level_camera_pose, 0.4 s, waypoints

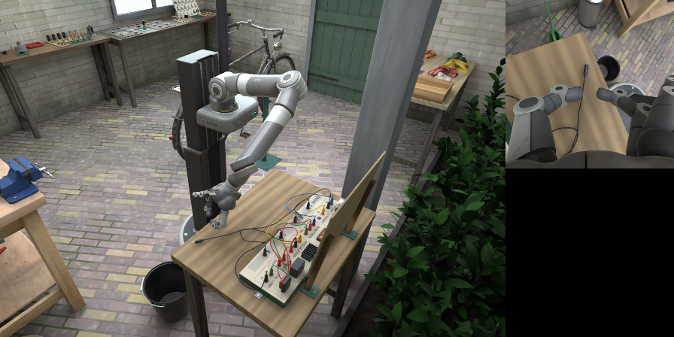R -162 927 927, -49 87 -8, -42 -15 89, 22, tips 0 -23 158, 30 125 157, 0 21 160, -30 125 157. Base. Camera 1039, 0 59 81, 100 -1 0
R459732482451587492458485589022t500500500i500500500m500500500r500500500 B500500500

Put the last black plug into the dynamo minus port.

R448750477444582492467486593022r500500501
